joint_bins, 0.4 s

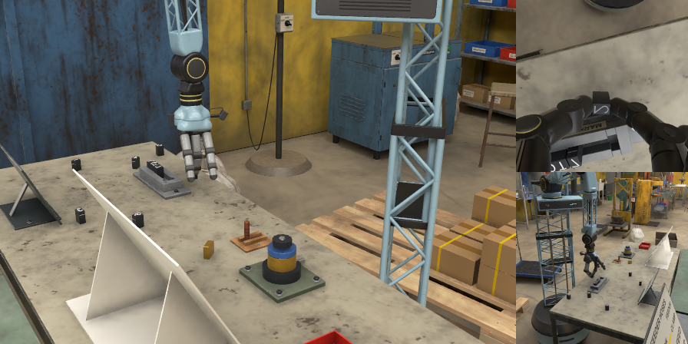R joints -22 69 1 116 -25 -5 -75, 499 208 58, -3 5 -100, -54 84 6, 16, tips 0 -22 175, 30 108 169, 0 18 177, -30 108 169. Torso joints 868. Camera -113 1720 651, 25 -90 -35, -96 -27 0

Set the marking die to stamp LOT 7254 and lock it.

133 118 134 127 172 134 175 2 128 128 128 128 123 131 128 128 128 128 123 131 128
